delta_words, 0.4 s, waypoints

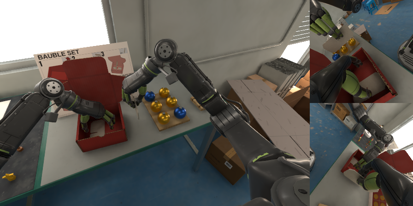R -73 366 405, -7 99 10, -95 -4 -31, 0, tips 16 41 124, 24 54 125, 7 54 125, -10 43 56, -22 42 51. L -226 469 372, -1 100 -2, -97 -2 -25, 83, tips 15 2 124, 24 -95 126, 7 -96 126, -10 -40 66, -21 -39 59. Base. Camera 533, 0 67 74, 100 0 0

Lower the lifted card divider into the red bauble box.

R right 0t501514495i498493497m499493496r500500500l500500500 L left 6 down 35 near 1 tipaway 2 ccw 1t500500500i500500500m500500500r500500499l500500500 B500500500
